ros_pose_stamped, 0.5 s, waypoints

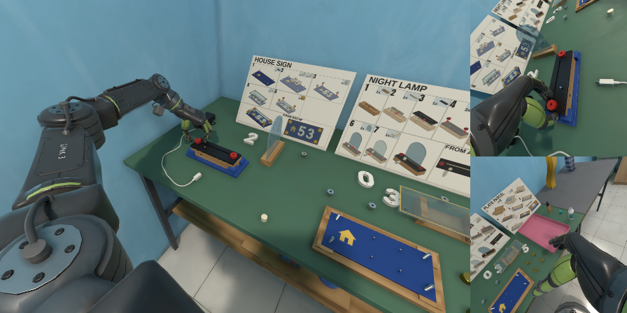R 323 -363 1107, 55 52 -65, 47 -84 -27, 96, tips 15 -12 123, 21 106 124, 4 106 125, -13 107 122, -28 104 102. L 480 551 849, 1 1 -100, -68 73 0, 36, tips 15 -22 124, 24 -72 126, 6 -73 126, -10 -40 63, -21 -38 58. Base. Head 39 41. Camera 86 53 1306, 58 47 -66, 63 -78 0
right_pose: {position: {x: 0.3232, y: -0.3626, z: 1.1068}, orientation: {x: -0.892, y: -0.173, z: -0.353, w: 0.222}}
right_gripper: {position: 0.0960}
right_thumb: {thumb_x: 0.0149, thumb_y: -0.0120, thumb_z: 0.1231}
right_index: {index_x: 0.0211, index_y: 0.1056, index_z: 0.1242}
right_middle: {middle_x: 0.0039, middle_y: 0.1063, middle_z: 0.1253}
right_ring: {ring_x: -0.0126, ring_y: 0.1067, ring_z: 0.1216}
right_little: {little_x: -0.0282, little_y: 0.1044, little_z: 0.1022}
left_pose: {position: {x: 0.4803, y: 0.5515, z: 0.8488}, orientation: {x: -0.367, y: 0.930, z: 0.003, w: 0.005}}
left_gripper: {position: 0.0357}
left_thumb: {thumb_x: 0.0152, thumb_y: -0.0218, thumb_z: 0.1241}
left_index: {index_x: 0.0236, index_y: -0.0725, index_z: 0.1257}
left_middle: {middle_x: 0.0063, middle_y: -0.0726, middle_z: 0.1255}
left_ring: {ring_x: -0.0099, ring_y: -0.0398, ring_z: 0.0630}
left_little: {little_x: -0.0213, little_y: -0.0382, little_z: 0.0576}
base: {forward: 0.0000, left: 0.0000, turn_left: 0.000}
head: {pan: 0.678, tilt: 0.721}

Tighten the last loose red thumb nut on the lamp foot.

right_pose: {position: {x: 0.3218, y: -0.3624, z: 1.1073}, orientation: {x: -0.892, y: -0.173, z: -0.354, w: 0.222}}
left_pose: {position: {x: 0.4783, y: 0.5514, z: 0.8490}, orientation: {x: -0.689, y: 0.725, z: 0.003, w: 0.002}}
left_gripper: {position: 0.0354}
left_thumb: {thumb_x: 0.0156, thumb_y: -0.0213, thumb_z: 0.1241}
left_index: {index_x: 0.0235, index_y: -0.0723, index_z: 0.1257}
left_middle: {middle_x: 0.0063, middle_y: -0.0718, middle_z: 0.1255}
left_ring: {ring_x: -0.0099, ring_y: -0.0398, ring_z: 0.0660}
left_little: {little_x: -0.0208, little_y: -0.0386, little_z: 0.0589}
base: {forward: 0.0000, left: 0.0001, turn_left: 0.000}
